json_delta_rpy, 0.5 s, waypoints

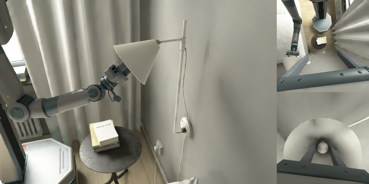R 698 -431 1222, 82 1 58, 43 65 -62, 57. L 521 -53 1505, 0 0 -100, 0 100 0, 128. Camera 448 -1287 1621, 21 81 -55, 96 -27 -1

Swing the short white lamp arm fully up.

{"right": {"position": {"x": -69.5, "y": 13.6, "z": -63.8}, "rotation": {"roll": -5.4, "pitch": -0.3, "yaw": -3.5}}, "left": {"position": {"x": -0.5, "y": 0.0, "z": 0.2}, "rotation": {"roll": -0.1, "pitch": -0.1, "yaw": 0.0}}}
